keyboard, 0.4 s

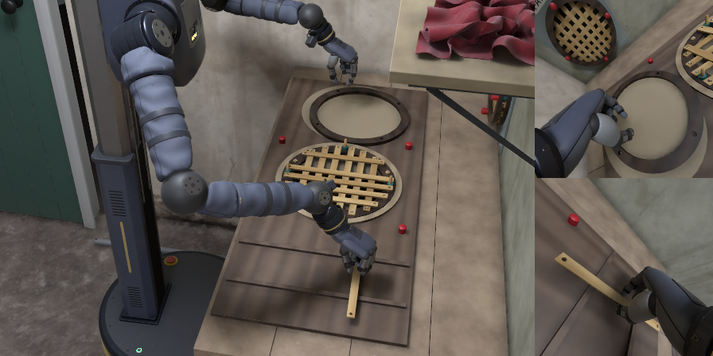R 200 1246 1181, -3 99 -14, 98 0 -21, 4, tips 15 33 124, 16 61 125, 6 44 67, -9 40 59, -21 40 53. L 217 1160 1876, 0 100 0, -98 0 21, 12, tips 15 -28 124, 15 -66 126, 6 -44 74, -10 -40 66, -21 -39 60. Base. Camera 1285, 0 63 77, 100 1 0

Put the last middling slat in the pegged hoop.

R> a1 r37 w15 q3 x4 middle 0 1 -3 ring -1 1 -2 little -1 2 -2
